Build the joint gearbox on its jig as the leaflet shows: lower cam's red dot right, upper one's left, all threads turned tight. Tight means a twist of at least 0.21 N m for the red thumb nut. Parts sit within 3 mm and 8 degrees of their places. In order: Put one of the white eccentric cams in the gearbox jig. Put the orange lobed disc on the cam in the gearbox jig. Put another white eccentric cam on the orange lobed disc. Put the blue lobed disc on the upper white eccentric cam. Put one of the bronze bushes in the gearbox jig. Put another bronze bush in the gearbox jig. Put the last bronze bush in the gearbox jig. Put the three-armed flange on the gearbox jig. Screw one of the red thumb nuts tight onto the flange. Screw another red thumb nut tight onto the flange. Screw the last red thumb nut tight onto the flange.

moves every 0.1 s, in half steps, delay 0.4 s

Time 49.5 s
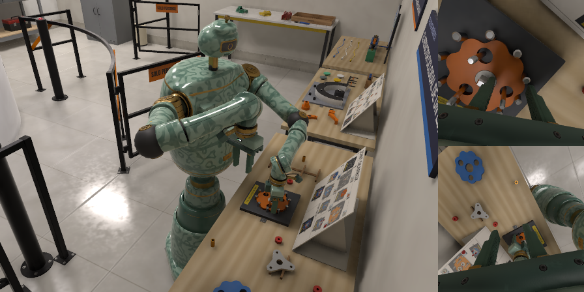C533 R523659465500600500427500568041e456624447 L562736504498600500490500400054e591670570

hold
L499486502
L499472502
L500454500
L503438502
L515418510501496498500
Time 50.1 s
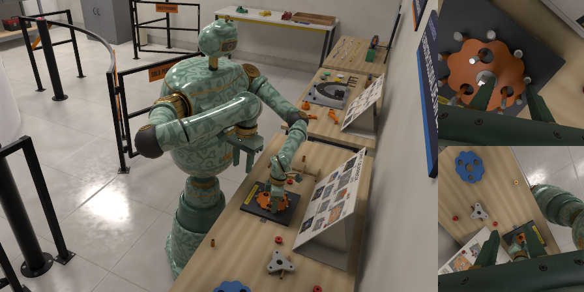C533 R523659465500600500427500568041e456624447 L562736504498600500490500400054e591670570

L531404522499494497500
L555412537501490498500
L578428550503484499492
L586434555502482501500
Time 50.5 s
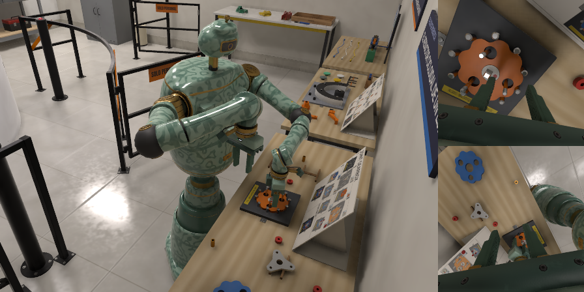C533 R523659465500600500427500568041e456624447 L563724504499600500491500400054e595662570

L587436557500484500500
L587436557500484500500
L587436557502482501500
L588436556502482501500
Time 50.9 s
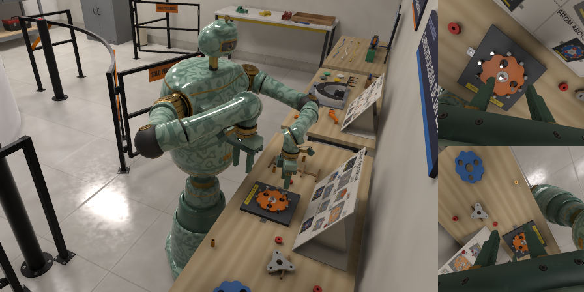C533 R523659465500600500427500568041e456624447 L577706513500600500500500400046e605651582

L588438556502482501500
L588438556500484500500
L588436556501484498500
L587436557503482499500
